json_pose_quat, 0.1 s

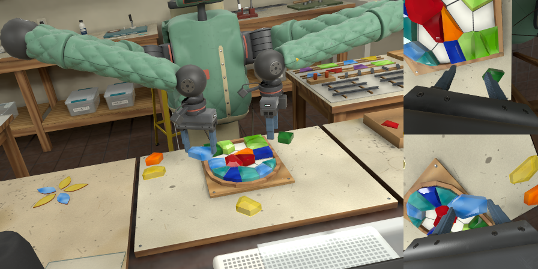R 626 -116 884, 0 0 -100, -46 -89 0, 72. L 575 119 876, 0 0 -100, -89 45 0, 65. Camera 1546 -165 1371, -90 6 -43, 12 98 -13
{"right": {"position": [0.626, -0.116, 0.884], "rotation": [0.001, 0.972, -0.235, 0.002], "gripper": 0.072}, "left": {"position": [0.575, 0.119, 0.876], "rotation": [0.001, -0.524, 0.852, -0.001], "gripper": 0.065}}

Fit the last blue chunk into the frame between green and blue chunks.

{"right": {"position": [0.613, -0.099, 0.883], "rotation": [0.001, 0.987, -0.158, 0.001], "gripper": 0.062}, "left": {"position": [0.541, 0.149, 0.873], "rotation": [-0.001, -0.495, 0.869, 0.000]}}
